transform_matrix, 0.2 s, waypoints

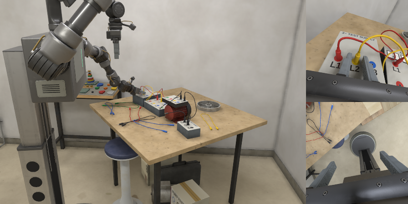R 312 56 524, 0 0 -100, 0 -100 0, 110. L 480 768 99, 75 51 -42, 56 -83 0, 26. Base. Camera 367 -1183 709, 10 94 -34, 99 -10 0
right matrix: 1.000 0.001 0.000 0.312 0.001 -1.000 -0.001 0.056 0.000 0.001 -1.000 0.524; gripper: 0.110
left matrix: 0.350 0.556 0.754 0.480 0.231 -0.831 0.506 0.768 0.908 -0.003 -0.419 0.099; gripper: 0.026
base: 0.000 0.000 0.000

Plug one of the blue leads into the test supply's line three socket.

right matrix: 1.000 0.001 0.000 0.312 0.001 -1.000 0.001 0.055 0.001 -0.001 -1.000 0.524
left matrix: 0.350 0.560 0.751 0.476 0.245 -0.829 0.504 0.762 0.904 0.008 -0.427 0.109
